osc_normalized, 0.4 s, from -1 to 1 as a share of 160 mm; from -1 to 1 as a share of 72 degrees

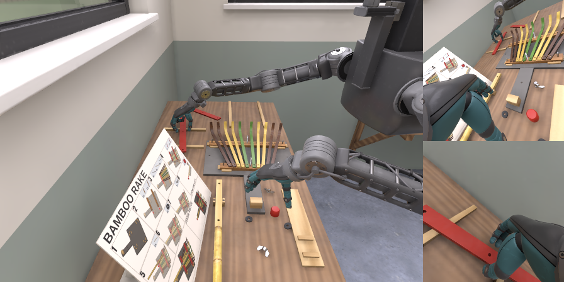R 765 -294 22, 0 0 -100, 100 -4 0, 44, tips 15 17 124, 23 76 125, 7 76 126, -10 40 66. L 529 303 121, 0 0 -100, -65 76 0, 96, tips 15 12 123, 21 -106 124, 4 -106 125, -13 -107 122. Base. Camera 771 818 650, -11 -84 -54, -99 14 0

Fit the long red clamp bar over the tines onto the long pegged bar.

[0.002, 0.005, -0.054, 0.000, 0.002, -0.009, 0.37, 0.000, 0.043, 0.001, 0.000, -0.038, 0.006, 0.000, -0.056, 0.000, 0.000, 0.000, 0.000, 0.000, 0.000, 0.000, 0.000, 0.000, 0.000, -1.00, 0.000, 0.000, 0.000, 0.000, 0.000, 0.000, 0.000, 0.000, 0.000, 0.000, 0.000, 0.000, 0.000, 0.000, 0.000]
